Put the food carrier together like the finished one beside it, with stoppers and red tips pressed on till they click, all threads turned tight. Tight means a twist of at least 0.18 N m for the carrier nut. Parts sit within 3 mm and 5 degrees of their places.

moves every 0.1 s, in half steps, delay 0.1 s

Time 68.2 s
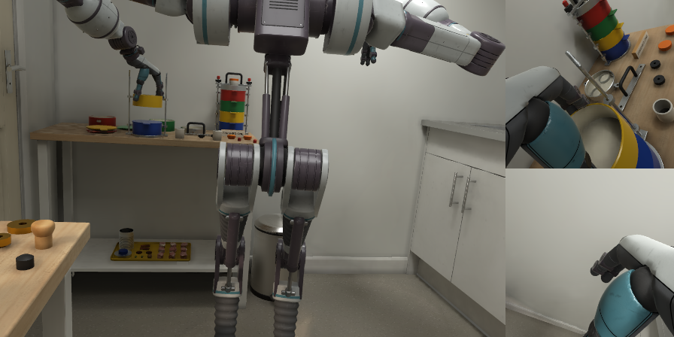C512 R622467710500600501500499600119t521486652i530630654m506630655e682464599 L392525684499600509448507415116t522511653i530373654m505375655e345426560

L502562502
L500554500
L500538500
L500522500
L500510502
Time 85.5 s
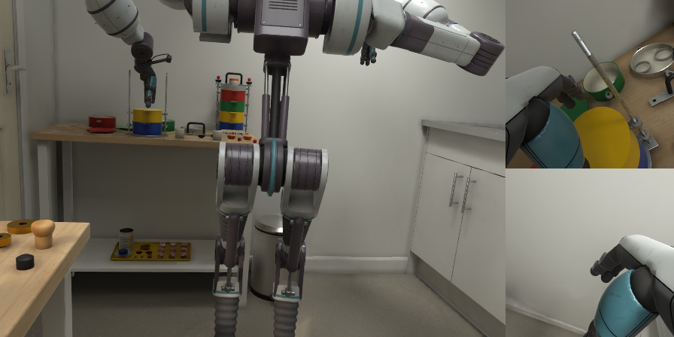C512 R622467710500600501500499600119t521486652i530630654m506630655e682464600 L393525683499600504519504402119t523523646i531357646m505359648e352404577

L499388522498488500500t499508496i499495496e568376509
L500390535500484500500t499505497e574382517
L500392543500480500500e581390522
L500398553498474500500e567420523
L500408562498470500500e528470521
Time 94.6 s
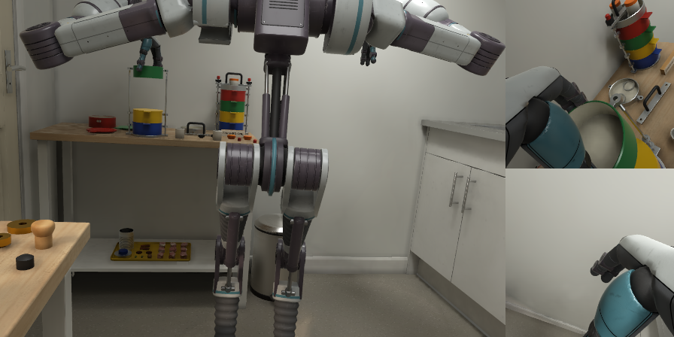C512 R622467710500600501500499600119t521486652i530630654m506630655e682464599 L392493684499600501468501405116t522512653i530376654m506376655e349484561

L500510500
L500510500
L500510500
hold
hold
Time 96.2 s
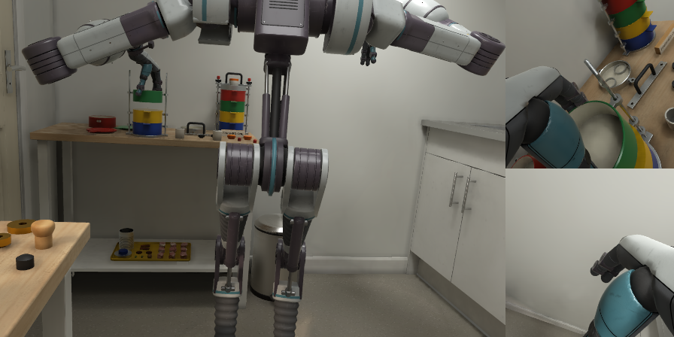C512 R622467710500600501500499600119t521486652i530630654m506630655e682464599 L392520684497600502468501405117t521512652i530375654m506376655e355497554

L500526500
L500510500
L500504500
hold
hold
Lt500487503i499508501m500505500
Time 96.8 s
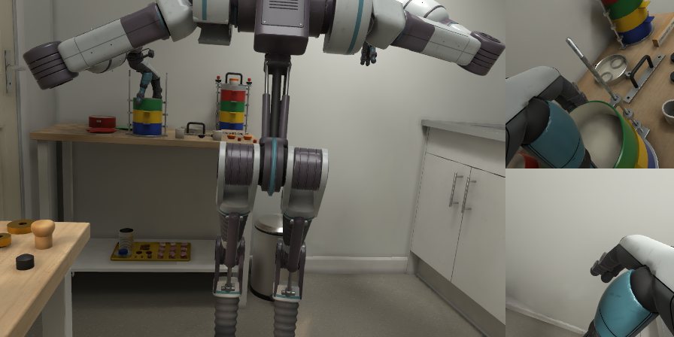C512 R622467710500600501500499600119t521486652i530630654m506630655e682464599 L392525684497600502468501405117t521512652i530375654m506376655e356498553

Lt499500500i500501500m500501500
Lt500501500i500499500m500499500
L500500500
Lt501500500i500499500m500498500
Li500499500
Lt500503498i500496499m500495499
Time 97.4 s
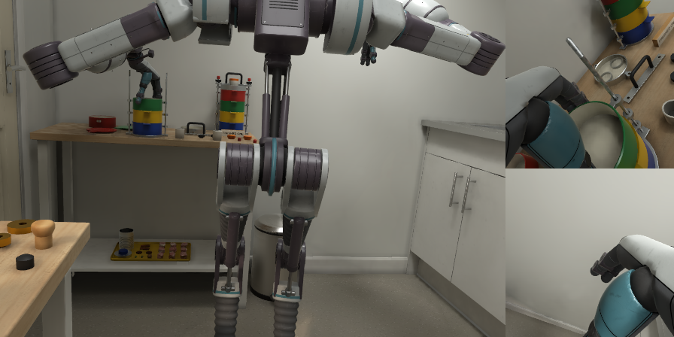C512 R622467710500600501500499600119t521486652i530630654m506630655e682464599 L392525684497600502468501405119t521515651i530373654m506374655e356498553

Lt500507496i500490496m500492497
Lt500512493i500489494m500489495
Lt500506496i500493496
Lt500501499
Lt500498502
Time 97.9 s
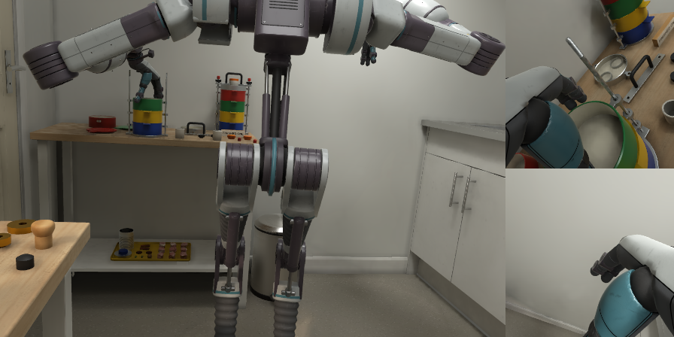C512 R622467710500600501500499600119t521486652i530630654m506630655e682464599 L392525684497600502468501405119t521525647i530362649m506362650e356498553

hold
Lt500499499
L500486500
L500460502t500499500
L494430507500506500500
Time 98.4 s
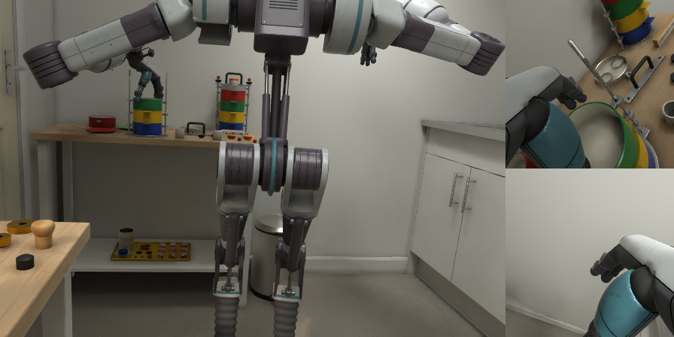C512 R622467710500600501500499600119t521486652i530630654m506630655e682464599 L392524684497600502468501405119t521522647i530362649m506362650e355498554

L488406518500514500500
L484392525498520500500
L479388530498524498500
L476394534498528498500
L473404539498532498500
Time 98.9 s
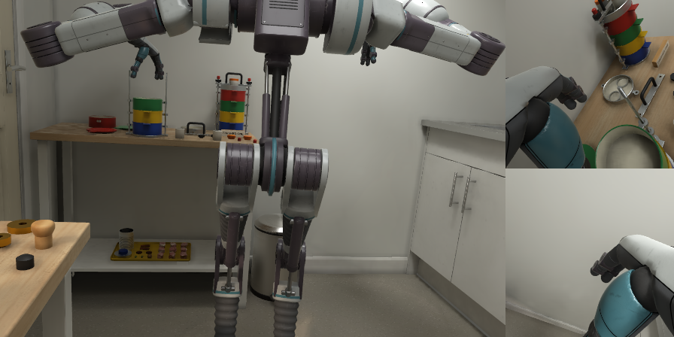C512 R622467710500600501500499600119t521486652i530630654m506630655e682464599 L389498690498600502454501411119t521522647i530362649m506362650e349483563

L472432541498534498500
L473472539498532498500
L473504537498530498500
L476522532501524496500e496358518
L480534526503520497500e505366522
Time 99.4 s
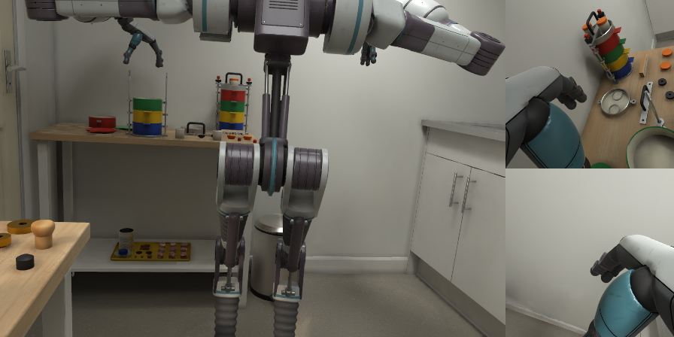C512 R622467710500600501500499600119t521486652i530630654m506630655e682464599 L381488701500600501429501430119t521522647i530362649m506362650e343443574

L483546521500518498500
L483546523500518500500
L484550525500518498500
L484556525500518498500
L482560525500518498500
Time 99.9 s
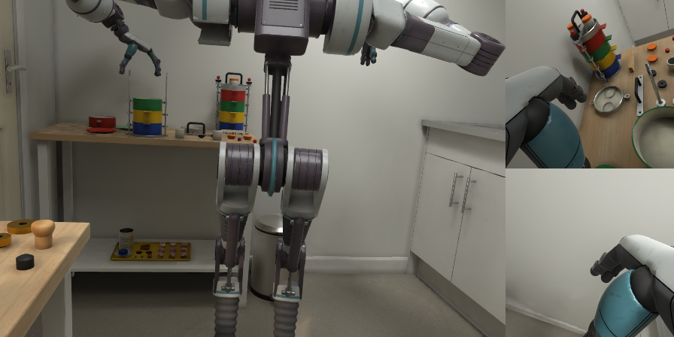C512 R622467710500600501500499600119t521486652i530630654m506630655e682464600 L377501706502600501418502443119t521522647i530362649m506362650e347425585

L482562525500520498500
L482564525502522498500
L482568527502522500500
L479570528500522500500
L479574530500524500500
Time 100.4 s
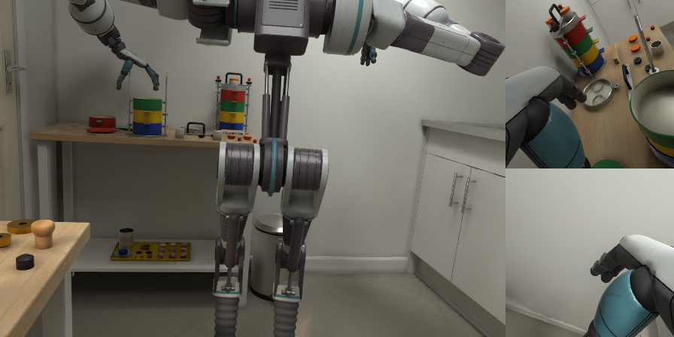C512 R622467710500600501500499600119t521486652i530630654m506630655e682464600 L373516712504600501410504458119t521522647i530362649m506362650e350424598

L478578532500526498500
L476580532502526498500
L476582534502526498500
L476582532502526500500
L484574525500520500500
